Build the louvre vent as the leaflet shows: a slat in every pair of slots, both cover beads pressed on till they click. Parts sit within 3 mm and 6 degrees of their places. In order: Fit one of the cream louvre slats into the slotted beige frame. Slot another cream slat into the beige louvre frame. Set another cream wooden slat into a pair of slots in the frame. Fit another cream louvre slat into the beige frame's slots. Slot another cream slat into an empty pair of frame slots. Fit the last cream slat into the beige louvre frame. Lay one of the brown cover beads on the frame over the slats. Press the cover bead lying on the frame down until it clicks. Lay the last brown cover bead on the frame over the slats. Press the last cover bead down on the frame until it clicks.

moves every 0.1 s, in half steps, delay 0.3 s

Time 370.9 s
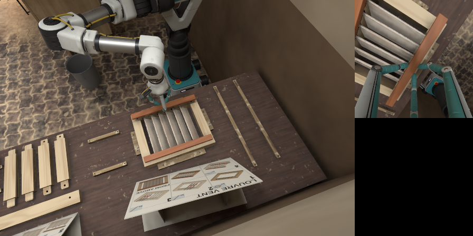C563 R470714373500600500468500595028t500476699i516510699m484510699e384632405

R503506501498500501500
Ri500493499
hold
hold
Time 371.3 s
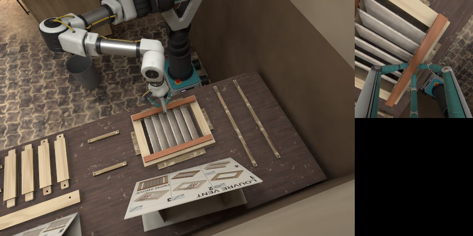C563 R470718374500600500467500594028t500476699i516510699m484510699e384633404

hold
Rt500505499i500497499m500497499
Rt500501500i499500500m500500501
Rt500499500i501500500m499500500
Rt500498500i502501500m498501500
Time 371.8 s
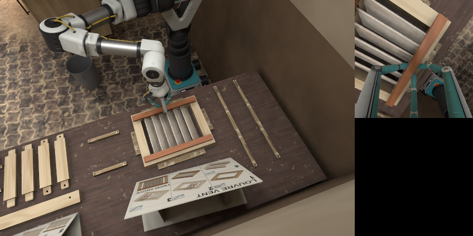C563 R470719374500600500467500594028t500476699i516510699m484510699e384633404

Rt500498500i503501500m498501500
Rt500498500i503501500m497501500
Rt500498500i503501500m497501500
Rt500499500i505502500m495502500
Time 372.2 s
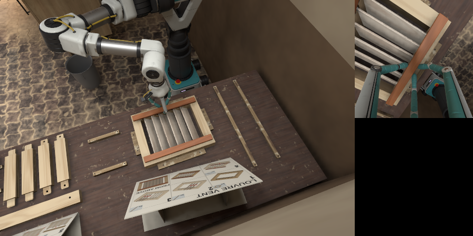C563 R470719374500600500467500594031t500473699i516511699m483511699e384633404

Ri505502501m495502501
Rt500501500
R499494503m498501500
R499486503i501500500
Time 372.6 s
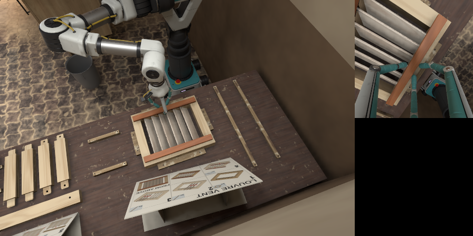C563 R470719373500600500467500594039t500471700i520513699m479512699e384633404

R502478499
R508472493
R513476486
R515488478
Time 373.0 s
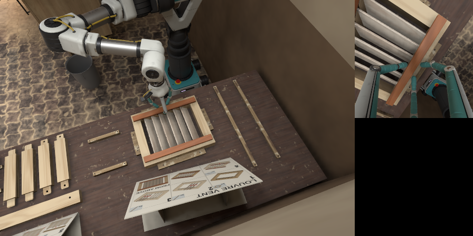C563 R469718373500600500467500594043t500472700i524514700m476514699e384633404

R515502478
R512514484
R507518492500502500500
R502520499
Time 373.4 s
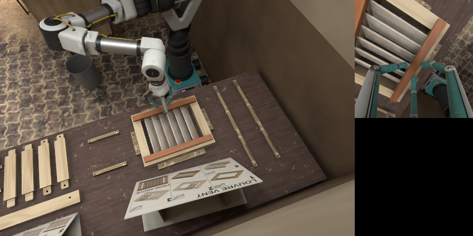C563 R471715371500600500467500594043t500472700i524514699m476514699e386631403

R501520502
R501524502
R501524502m500499501
Ri500500502m499499502
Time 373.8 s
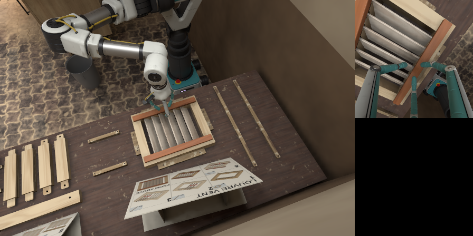C563 R472717369500600500468500595044t500472700i524514699m476515699e387632402

hold
Rm499498503
Ri499499503
Rm498498503
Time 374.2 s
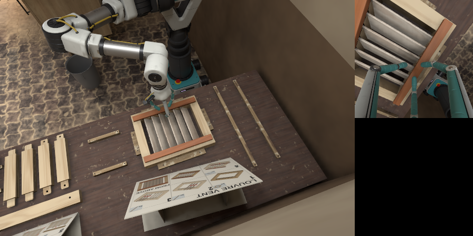C563 R472717369500600500468500595044t500472700i525515698m476515698e388632401

Rt500496500i502501503m494500503
R498514501t500490500i509505503m488504503
R499504503t500485500i516509502m481508502
R499480503t500483500i524513502m473512502e492492507
R497452504t500483500i533517501m464516501e493480513
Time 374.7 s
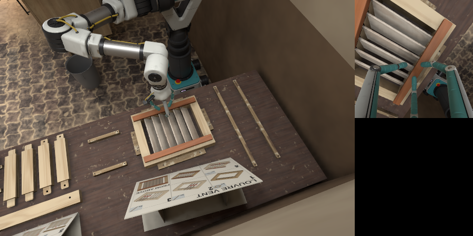C563 R472717369500600500468500595044t500471700i525515699m476515699e388632401

R489416501t500483500i532518498m467517498e487470521
R480390497t500483500i514508498m488509498e484468525
R467378491t500483500i507504499m496505499e476470531
R454372487t500489500i499500500m503501500e474476532
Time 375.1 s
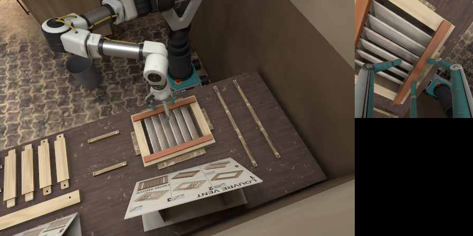C563 R472715369500600501468499595094t500451700i547527701m451526701e387631402

R446372484e476478531
R447378483e479482528
R457400487e488482520
R468426492
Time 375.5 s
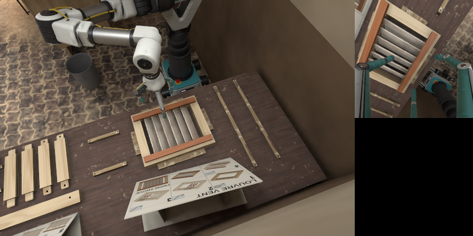C563 R467696367500600499468501595131t500430700i563536699m437536699e384625407

R482458496
R493478499
hold
hold
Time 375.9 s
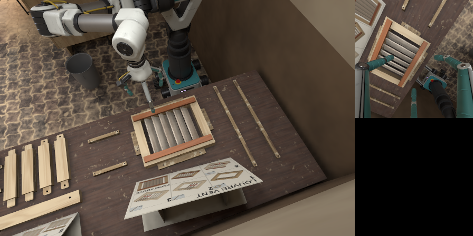C563 R459679364501600500468500595130t500429700i562536699m438536699e381622411

hold
hold
hold
R502500504
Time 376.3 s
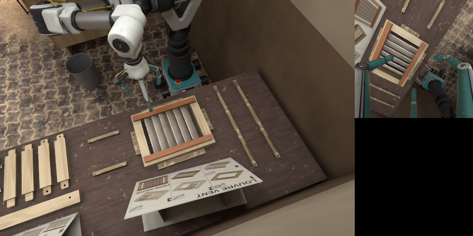C563 R458676364500600500468500595130t500429700i562536699m438536699e381621411

hold
hold
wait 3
R501498502
hold
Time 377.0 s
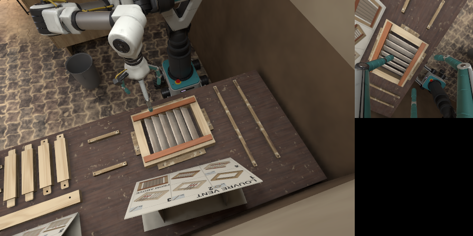C563 R458676364500600500468500595130t500429700i562536699m438536699e381621411

hold
hold
hold
hold
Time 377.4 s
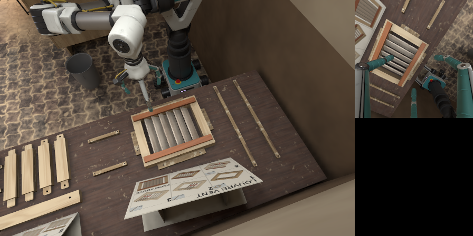C563 R458676364500600500468500595130t500429700i562536699m438536699e381621411

done
